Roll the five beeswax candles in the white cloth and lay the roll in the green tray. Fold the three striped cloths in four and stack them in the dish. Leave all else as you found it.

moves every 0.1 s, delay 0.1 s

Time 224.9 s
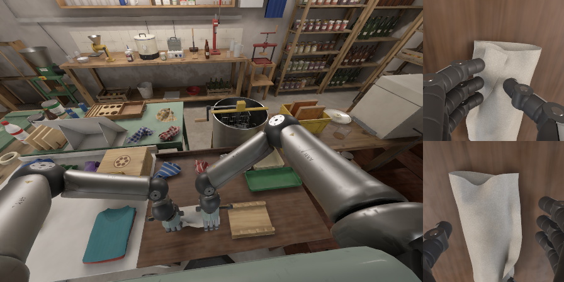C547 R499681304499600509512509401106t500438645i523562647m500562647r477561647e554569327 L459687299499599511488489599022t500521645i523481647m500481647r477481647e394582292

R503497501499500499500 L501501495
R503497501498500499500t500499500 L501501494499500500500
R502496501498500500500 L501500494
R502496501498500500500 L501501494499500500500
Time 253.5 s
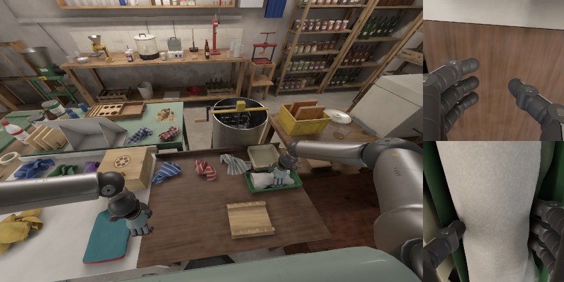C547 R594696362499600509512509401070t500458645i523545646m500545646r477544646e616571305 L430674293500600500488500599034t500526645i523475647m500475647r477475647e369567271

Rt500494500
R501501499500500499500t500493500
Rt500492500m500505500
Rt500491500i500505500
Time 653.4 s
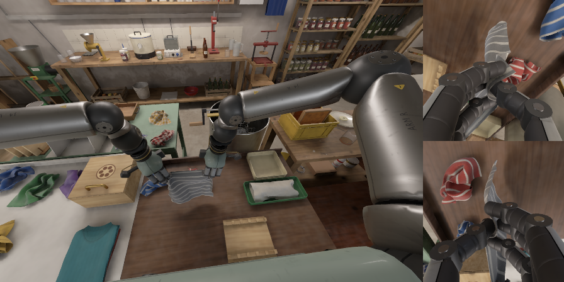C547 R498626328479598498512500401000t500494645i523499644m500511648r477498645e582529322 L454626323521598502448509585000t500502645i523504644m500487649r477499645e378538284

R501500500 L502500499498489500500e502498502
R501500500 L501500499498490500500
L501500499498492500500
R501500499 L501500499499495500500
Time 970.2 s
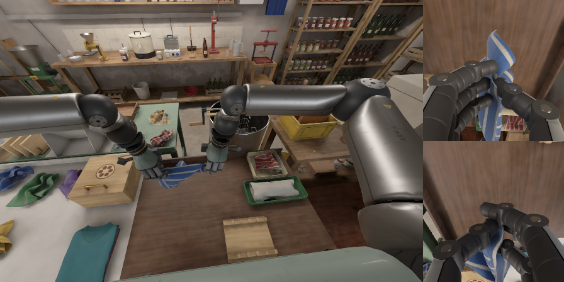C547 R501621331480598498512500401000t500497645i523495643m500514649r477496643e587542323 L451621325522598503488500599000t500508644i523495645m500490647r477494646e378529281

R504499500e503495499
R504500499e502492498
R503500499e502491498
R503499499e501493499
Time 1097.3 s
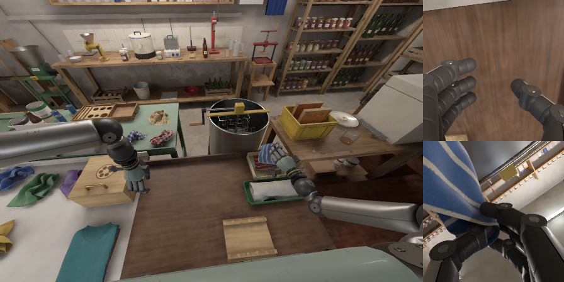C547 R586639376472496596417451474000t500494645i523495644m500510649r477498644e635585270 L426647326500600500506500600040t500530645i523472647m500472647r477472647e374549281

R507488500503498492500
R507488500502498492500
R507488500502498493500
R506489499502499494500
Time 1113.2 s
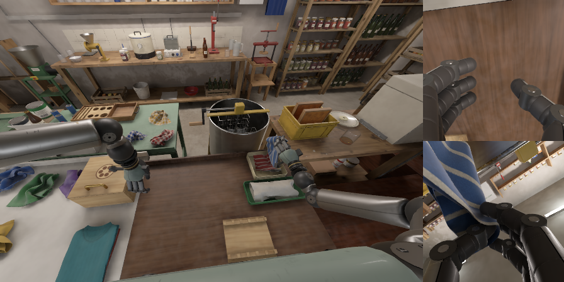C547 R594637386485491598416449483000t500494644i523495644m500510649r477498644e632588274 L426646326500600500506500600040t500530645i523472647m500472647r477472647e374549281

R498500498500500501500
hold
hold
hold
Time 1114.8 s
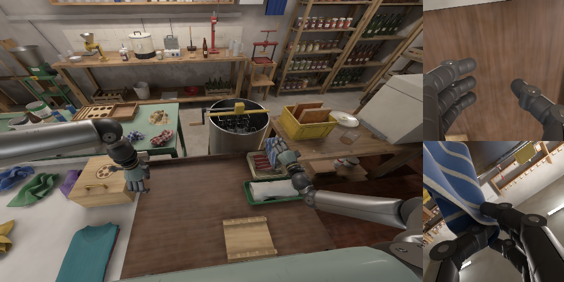C547 R592639385485492599419444483000t500494644i523495644m500510649r477498644e631590274 L426646326500600500506500600040t500530645i523472647m500472647r477472647e374549281

R495504498499501504500
R495504497499500504500
R495504497499500504500
R495504497499500504500
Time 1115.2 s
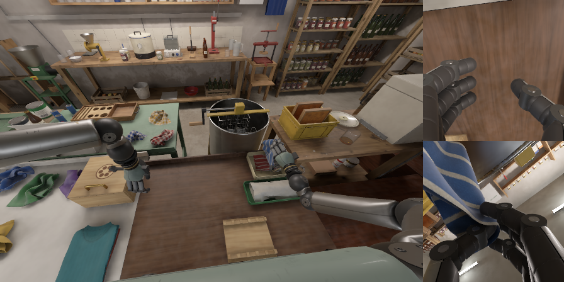C547 R590641384486492599422439484000t500494644i523495644m500510649r477498644e630592274 L426646326500600500506500600040t500530645i523472647m500472647r477472647e374549281

R495505497500501504500
R495505497500501504500
R495504497499500504500
R495504497499500504500
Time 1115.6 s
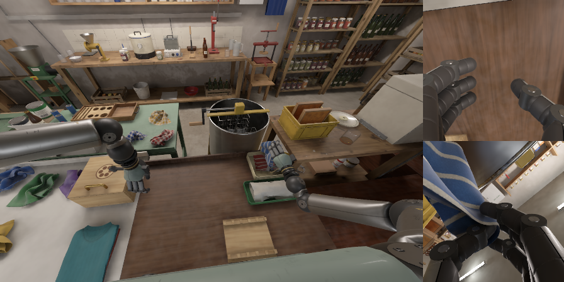C547 R588644383488493599426434486000t500494644i523495644m500510649r477498644e629594274 L426646326500600500506500600040t500530645i523472647m500472647r477472647e374549281

R494504497499500504500
R495504497499500504500
R495505497499501504500
R495505497499501505500
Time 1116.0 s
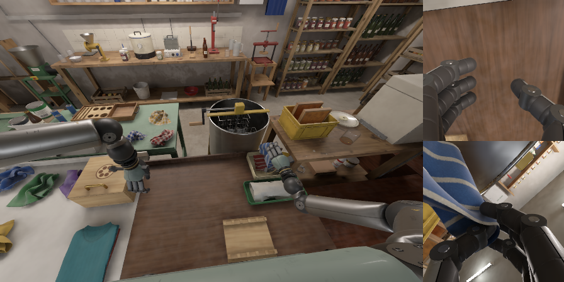C547 R586646382488494599430429487000t500494644i523494644m500510649r477498644e627596274 L426646326500600500506500600040t500530645i523472647m500472647r477472647e374549281

R494504497500501505500
R495504497500501505500
R495504497499501506500e495504504
R495504496499501506500
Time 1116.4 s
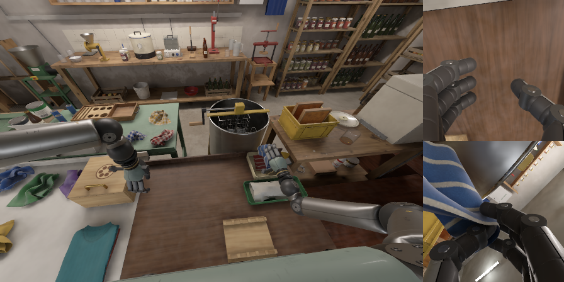C547 R584648382490494599436424489000t500494644i523494644m500510649r477498644e625599274 L426646326500600500506500600040t500530645i523472647m500472647r477472647e374549281

R495504497499500506500
R495505497499500506500
R496505497499501506500
R495505496499501506500
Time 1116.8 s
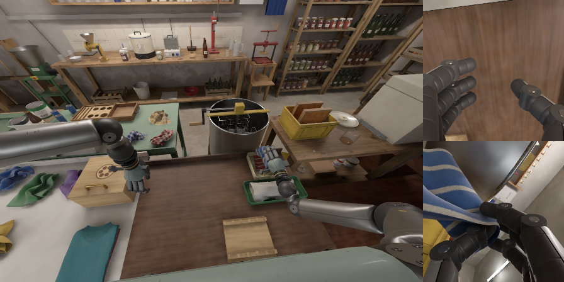C547 R582651381491495599443418491000t500494644i523494644m500510649r477498644e624601274 L426646326500600500506500600040t500530645i523472647m500472647r477472647e374549281

R495505496499501506500
R495504497499501506500
R495504497500501505500
R495504497500501506500
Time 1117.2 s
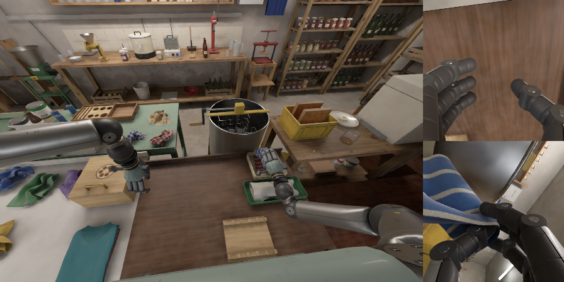C547 R580653380493496600451413493000t500494644i523494644m500510649r477498644e622604274 L426646326500600500506500600040t500530645i523472647m500472647r477472647e374549281

R495504497499501506500
R495504497499501506500
R495504497499500505500
R496503497499500504500
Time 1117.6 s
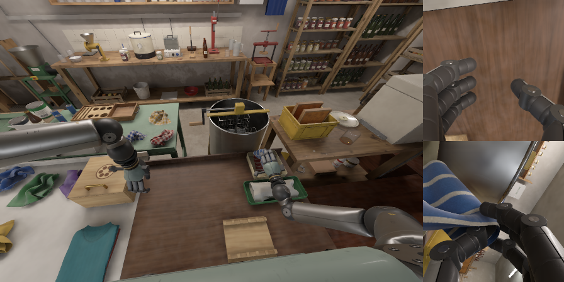C547 R578656379495496600459409495000t500494644i523494644m500510649r477498644e620606274 L426646326500600500506500600040t500530645i523472647m500472647r477472647e374549281

R497502498500500503500
R498501498500500503500
hold
hold
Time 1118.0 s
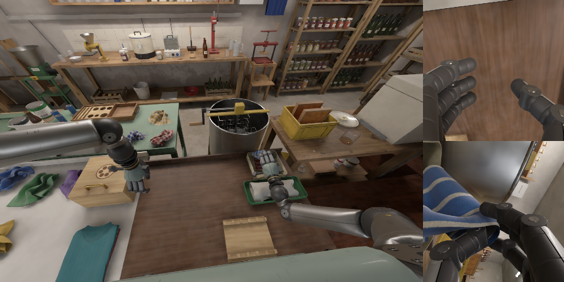C547 R577657378495497600463407495000t500494644i523494644m500510649r477498644e620607273 L426646326500600500506500600040t500530645i523472647m500472647r477472647e374549281

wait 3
R499500499
R499500499499501501500
R498501498499501502500
R498501498499501503500
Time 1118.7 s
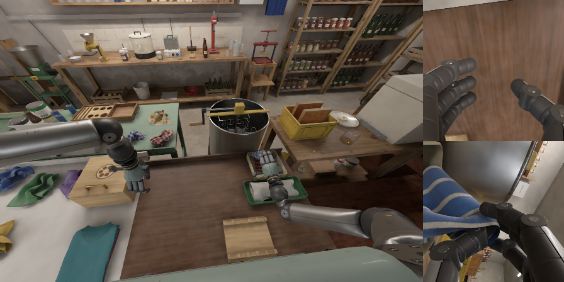C547 R576657378496498600464407496000t500494644i523494644m500510649r477498644e619607273 L426646326500600500506500600040t500530645i523472647m500472647r477472647e374549281

R497502498498501504500
R496503497498500504500
R495503497498500504500
R496503497498501504500
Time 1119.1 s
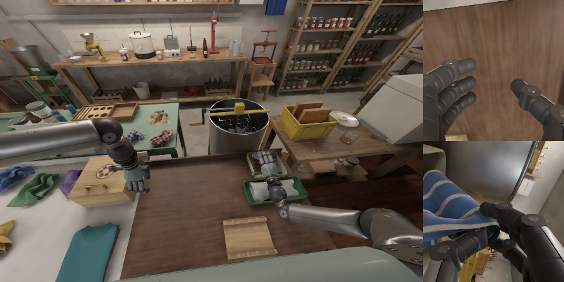C547 R575659377496500600469405499000t500494644i523494644m500510649r477498644e619608273 L426646326500600500506500600040t500530645i523472647m500472647r477472647e374549281

R496503498498501505500
R496503498497501505500
R496502497497501504500
R496502497498501504500
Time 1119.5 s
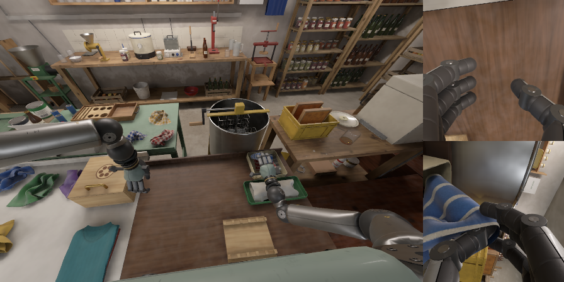C547 R573661377498504600476403504000t500494644i523494644m500510650r477498644e619608273 L426646326500600500506500600040t500530645i523472647m500472647r477472647e374549281

R496503498498501505500
R496503498498500505500
R496503497498500504500
R496503497497501504500e499499503
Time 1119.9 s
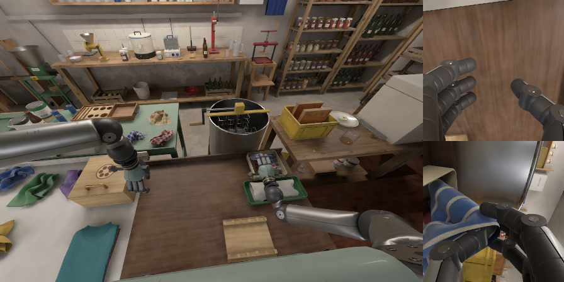C547 R572662376498507600483402507000t500494644i523494644m500510650r477498644e618609272 L426646326500600500506500600040t500530645i523472647m500472647r477472647e374549281

R496503497496501504500
R497502498496501504500
R497502498495502504500
R497503498494502503500
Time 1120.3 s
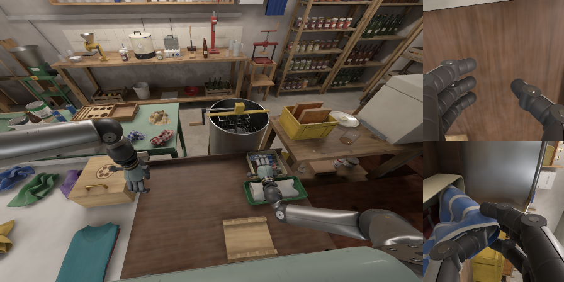C547 R570664375499513599489401513000t500494644i523494644m500510650r477498644e619608273 L426647326500600500506500600040t500530645i523472647m500472647r477472647e374549281

R498503498493501503500
R499503498492501503500
R498503497492502503500
R497503497492502503500
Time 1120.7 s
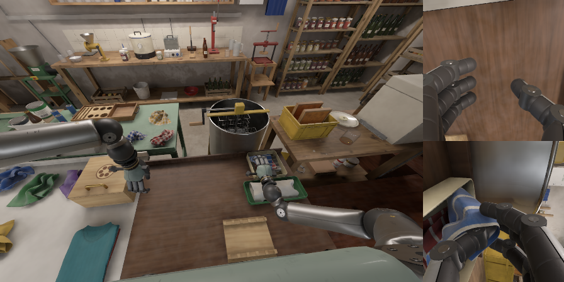C547 R569666375501524597494403524000t500494644i523494644m500510650r477498644e621605273 L426647326500600500506500600040t500530645i523472647m500472647r477472647e374549281

R498503498492501502500
R498502498493501502500
R498502498493501502500
R499502498494501502500
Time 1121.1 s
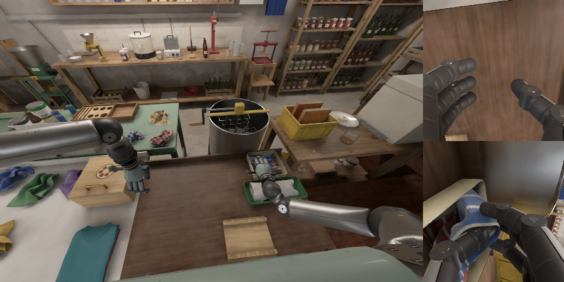C547 R568668374502535594498406535000t500494644i523494644m500510650r477498644e623603273 L426647326500600500506500600040t500530645i523472647m500472647r477472647e374549281

R500501499496501502500
R499500499497501501500
hold
hold
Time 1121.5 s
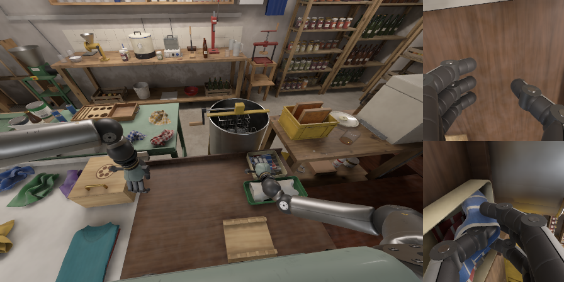C547 R568669374502541591501409541000t500495644i523494644m500510650r477498644e624602273 L426647326500600500506500600040t500530645i523472647m500472647r477472647e374549281

hold
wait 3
R501500499500500499500
R502500499499500497500
R503500499498499496500
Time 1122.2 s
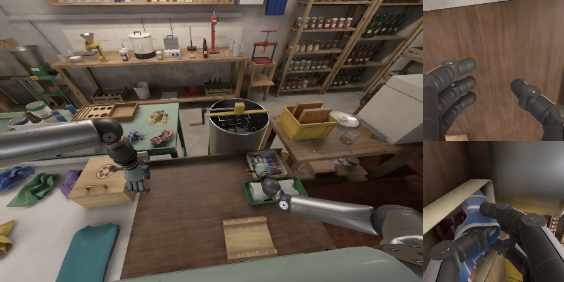C547 R568669374503541591499409542000t500495644i523494644m500510650r477498644e624602273 L426647326500600500506500600040t500530645i523472647m500472647r477472647e374549281

R503500499497499495500
R504500500497499494500
R505500500497499493500
R505500500497500493500
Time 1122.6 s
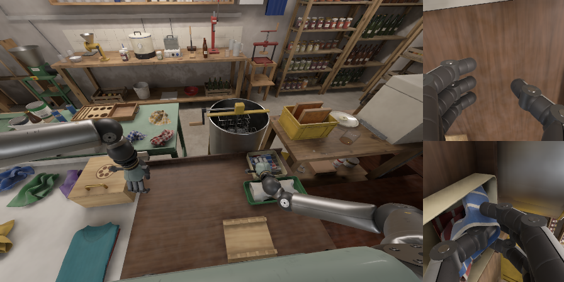C547 R570670374506545589490411545000t500495644i523494644m500510650r477498644e625600274 L426647326500600500506500600040t500530645i523472647m500472647r477472647e374549281

R504501499496500493500e500495506
R505501500496499494500
R505500500497499495500
R505500500497500496500
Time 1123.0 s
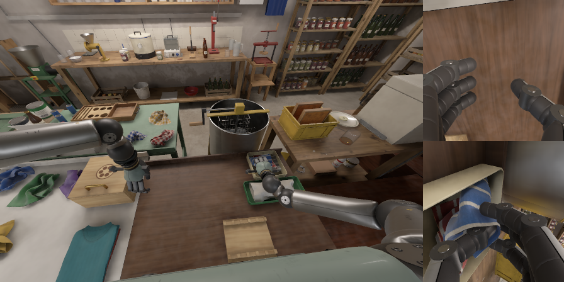C547 R572671375509549587481415550000t500495644i523494644m500510650r477498644e625598276 L426647326500600500506500600040t500530645i523472647m500472647r477472647e374549281

R505500500497500496500
R505500500497501497500
R504501499497501498500
R504501499
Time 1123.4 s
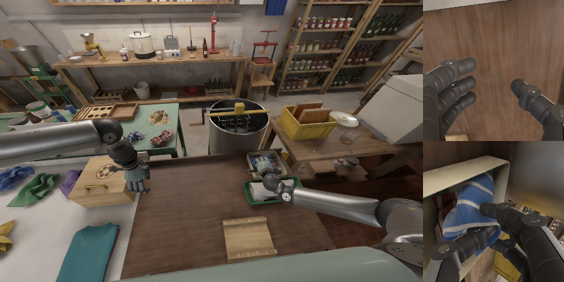C547 R574671375512553584478419554000t500495644i523494644m500510650r477498644e626597276 L426647326500600500506500600040t500530645i523472647m500472647r477472647e374549281

R505500499498501499500
R505500499497501499500
R505500500497501499500
R506500500497501499500
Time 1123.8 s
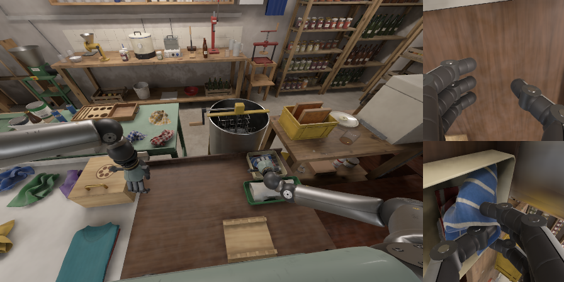C547 R577672375514555582477421557000t500495644i523494644m500510650r477498644e627596276 L426647326500600500506500600040t500530645i523472647m500472647r477472647e374549281

R505500500498501499500
R505500500498500499500
R505501499497500499500
R505501499497501499500
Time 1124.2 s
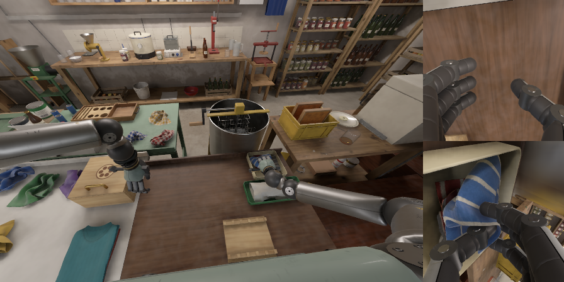C547 R579673375516558580477424560000t500495644i523494644m500510650r477498644e628595276 L426647326500600500506500600040t500530645i523472647m500472647r477472647e374549281

R504500499498501499500
R504500500498501499500
R504500500
R502500499499500500500
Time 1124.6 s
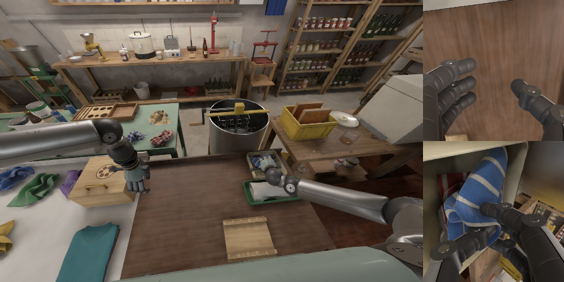C547 R581673376517560578477426563000t500495644i523494644m500510650r477498644e628594276 L426647326500600500506500600040t500530645i523472647m500472647r477472647e374549281

R501499499499500500500
hold
hold
R500499499
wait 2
R500498499502500499500
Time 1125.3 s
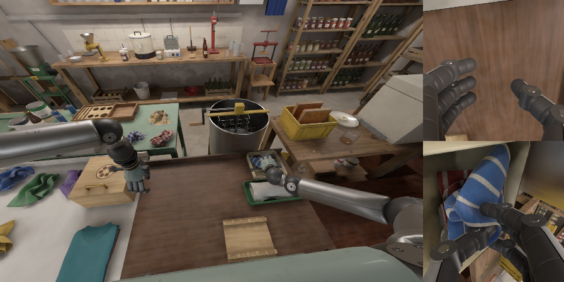C547 R581673376517561577477427564000t500495644i523494644m500510650r477498644e628594276 L426647326500600500506500600040t500530645i523472647m500472647r477472647e374549281

R500496499504499499500
R499493499506497499500
R499490499509497499500
R500488500511496499500
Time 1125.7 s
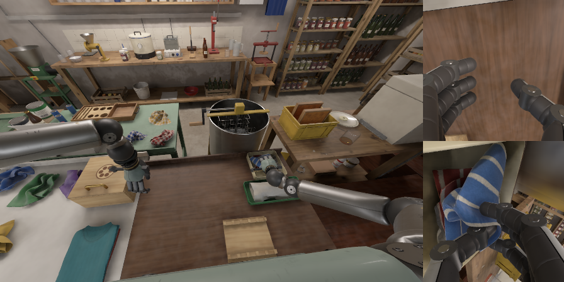C547 R581671376516555582474423558000t500495644i523494644m500510650r477498644e628594275 L426647326500600500506500600040t500530645i523472647m500472647r477472647e374549281

R500488500512496498500
R500488500513496498500
R499488499513495498500
R499487500513496498500
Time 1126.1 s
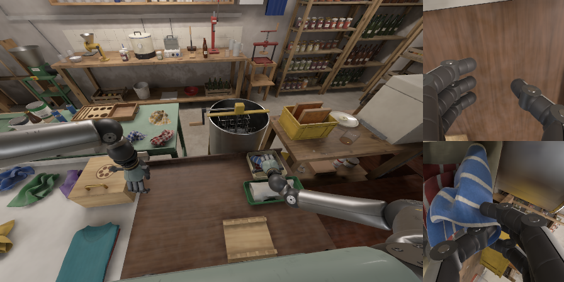C547 R581666376512539591469414541000t500495644i523494644m500510650r477498644e627596274 L426647326500600500506500600040t500530645i523472647m500472647r477472647e374549281

R499487500513496498500
R499487500513495498500e495507502
R500486500513495498500e495506503
R499484501512495497500
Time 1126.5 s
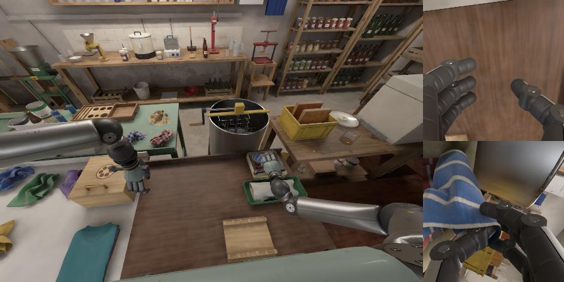C547 R581660377506521598464409521000t500495644i523494644m500510650r477498644e626599274 L426647326500600500506500600040t500530645i523472647m500472647r477472647e374549281

R499482501511496495500
R500480501508496494500
R501480501505497493500
R501480501503497493500
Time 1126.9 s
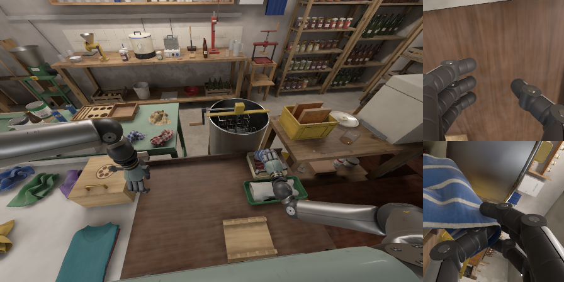C547 R581651378501507600456410506000t500495644i523494644m500510650r477498644e626598274 L426646326500600500506500600040t500530645i523472647m500472647r477472647e374549281

R501480501502497493500
R501479501502497492500
R501479501502497492500
R501480501501498492500
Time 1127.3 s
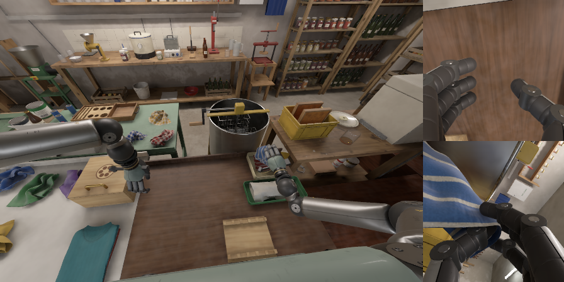C547 R581643379497504600446416501000t500495644i523494644m500510650r477498644e630593273 L426646326500600500506500600040t500530645i523472647m500472647r477472647e374549281

R501479501501498492500
R500479502502497492500
R500480501502497493500
R501479501502497493500
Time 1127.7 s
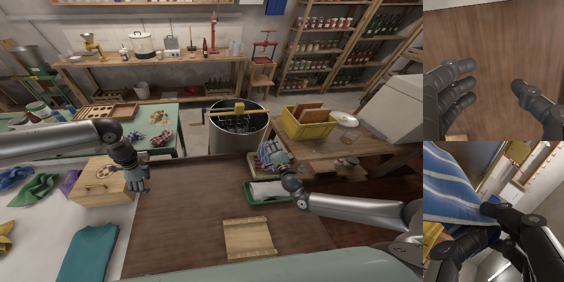C547 R581634380494502600436423497000t500495644i523494644m500510650r477498644e634587272 L426646326500600500506500600040t500530645i523472647m500472647r477472647e374549281

R501479501501497492500
R501479501501498492500
R499480500502498492500
R493483498501497494500e503489502
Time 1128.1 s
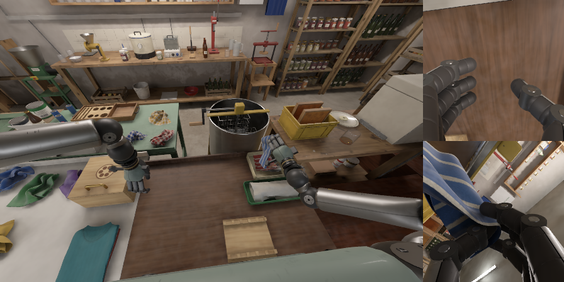C547 R582625380490501600428431494000t500495644i523494644m500510650r477498644e637581271 L426646326500600500506500600040t500530645i523472647m500472647r477472647e374549281

R488486495500498496500
R484491493500499498500
R482497491500499499500
R481499491500499500500
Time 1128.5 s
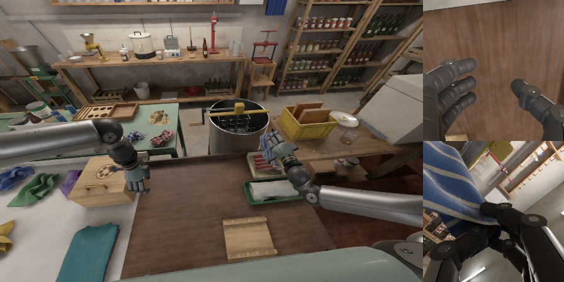C547 R576621378488501599424435491000t500495644i523494644m500510650r477498644e637580272 L426647326500600500506500600040t500530645i523472647m500472647r477472647e374549281

R482499491499499501500
R482499491
R481499491
R481499491499499500500
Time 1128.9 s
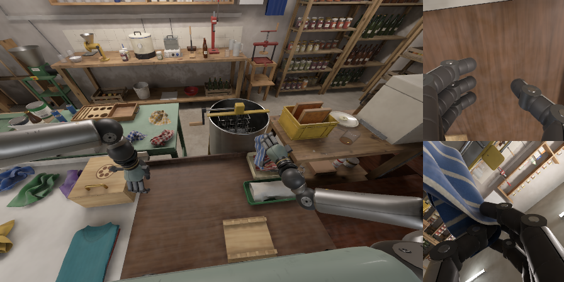C547 R568621375487502599425435491000t500495644i523494644m500510650r477498644e635584273 L426647326500600500506500600040t500530645i523472647m500472647r477472647e374549281

R481499491499499501500
R481499491
R481499491499500501500
R481499491
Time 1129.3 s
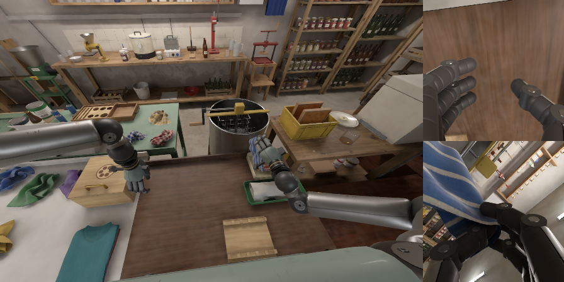C547 R560621371486503599426434491000t500495644i523494644m500510650r477498644e632588274 L426647326500600500506500600040t500530645i523472647m500472647r477472647e374549281

R482499491500499500500
R481499491499499500500e492509507
R482500491e491510508
R482499491500499501500
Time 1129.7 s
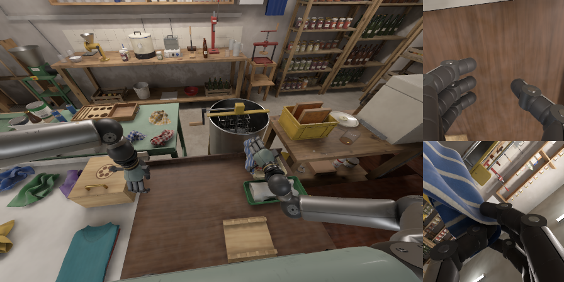C547 R552621368485505599426433492000t500495644i523494644m500510650r477498644e628593277 L426647326500600500506500600040t500530645i523472647m500472647r477472647e374549281

R481499490500499501500
R481499491499500501500
R481499491499500501500
R481499491499499500500e489518497
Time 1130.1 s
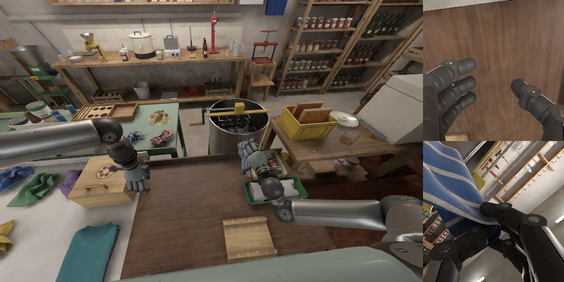C547 R544621364484506599427432492000t500495644i523494644m500510650r477498644e624599278 L426646326500600500506500600040t500530645i523472647m500472647r477472647e374549281

R482499491e489520492
R481500490499499501500e487521491
R481499491e486520492
R482499491e485521491
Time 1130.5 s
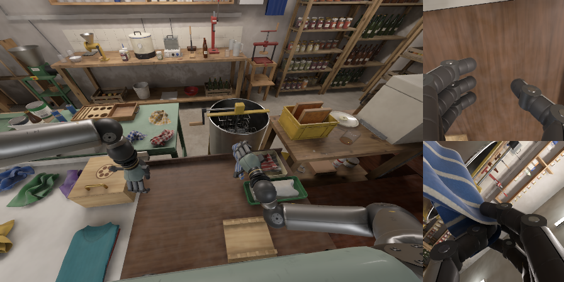C547 R536621360483507598428431492000t500495644i523494644m500510650r477498644e618608274 L426646326500600500506500600040t500530645i523472647m500472647r477472647e374549281

R481499491500499501500e484521490
R481499491499499501500e484520490
R481499491e483518492
R482499490e482517492
